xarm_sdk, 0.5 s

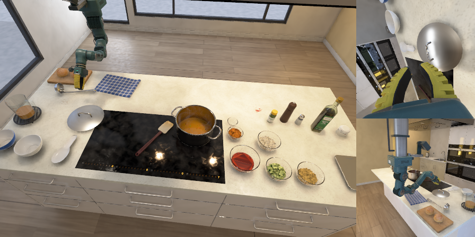R 570 57 1100, 78 4 -63, -63 -4 -78, 24. Base. Camera 1525 846 1985, -66 -8 -75, -13 99 1
arm.set_servo_cartesian([570.0, 56.8, 1099.7, -129.0, -0.2, -86.5])
arm.set_gripper_position(224)
base.move(0.0, 0.0, 0.0)

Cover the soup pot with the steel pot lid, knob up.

arm.set_servo_cartesian([597.5, 63.2, 1030.3, -129.0, -0.2, -86.5])
arm.set_gripper_position(215)
base.move(0.0, 0.2, 0.0)
